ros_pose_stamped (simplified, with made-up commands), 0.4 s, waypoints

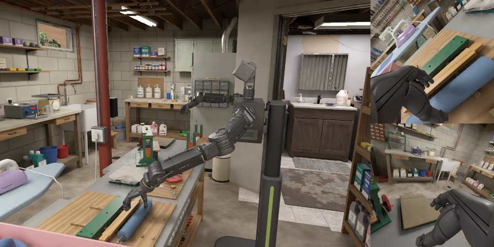R 574 -504 312, 36 30 -88, 74 -67 7, 64, tips 13 1 104, 18 77 106, 3 78 106, -10 78 102, -23 77 91. L 484 623 86, 0 0 -100, -100 0 0, 62, tips 13 -2 104, 17 -76 106, 3 -76 105, -10 -77 102, -23 -78 91. Base. Camera 52 1553 667, 23 -95 -20, -97 -24 2
right_pose: {position: {x: 0.5745, y: -0.5035, z: 0.3118}, orientation: {x: -0.884, y: -0.401, z: -0.232, w: 0.067}}
right_gripper: {position: 0.0642}
right_thumb: {thumb_x: 0.0125, thumb_y: 0.0007, thumb_z: 0.1043}
right_index: {index_x: 0.0181, index_y: 0.0769, index_z: 0.1059}
right_middle: {middle_x: 0.0034, middle_y: 0.0781, middle_z: 0.1056}
right_ring: {ring_x: -0.0103, ring_y: 0.0780, ring_z: 0.1020}
right_little: {little_x: -0.0227, little_y: 0.0766, little_z: 0.0911}
left_pose: {position: {x: 0.4842, y: 0.6230, z: 0.0862}, orientation: {x: -0.708, y: 0.706, z: 0.001, w: 0.001}}
left_gripper: {position: 0.0617}
left_thumb: {thumb_x: 0.0126, thumb_y: -0.0019, thumb_z: 0.1044}
left_index: {index_x: 0.0174, index_y: -0.0762, index_z: 0.1057}
left_middle: {middle_x: 0.0029, middle_y: -0.0761, middle_z: 0.1052}
left_ring: {ring_x: -0.0105, ring_y: -0.0772, ring_z: 0.1024}
left_little: {little_x: -0.0230, little_y: -0.0779, little_z: 0.0907}
base: {forward: 0.0000, left: 0.0000, turn_left: 0.000}

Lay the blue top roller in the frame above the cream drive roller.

right_pose: {position: {x: 0.5746, y: -0.5033, z: 0.3118}, orientation: {x: -0.884, y: -0.401, z: -0.232, w: 0.067}}
right_gripper: {position: 0.0640}
right_thumb: {thumb_x: 0.0125, thumb_y: 0.0008, thumb_z: 0.1043}
right_index: {index_x: 0.0181, index_y: 0.0770, index_z: 0.1059}
right_middle: {middle_x: 0.0033, middle_y: 0.0779, middle_z: 0.1056}
right_ring: {ring_x: -0.0103, ring_y: 0.0780, ring_z: 0.1019}
right_little: {little_x: -0.0233, little_y: 0.0796, little_z: 0.0897}
left_pose: {position: {x: 0.4856, y: 0.6179, z: 0.0345}, orientation: {x: -0.707, y: 0.707, z: 0.000, w: 0.002}}
left_gripper: {position: 0.0614}
left_thumb: {thumb_x: 0.0126, thumb_y: -0.0017, thumb_z: 0.1044}
left_index: {index_x: 0.0173, index_y: -0.0764, index_z: 0.1057}
left_middle: {middle_x: 0.0030, middle_y: -0.0763, middle_z: 0.1053}
left_ring: {ring_x: -0.0104, ring_y: -0.0774, ring_z: 0.1024}
left_little: {little_x: -0.0230, little_y: -0.0780, little_z: 0.0907}
base: {forward: 0.0000, left: 0.0002, turn_left: 0.000}
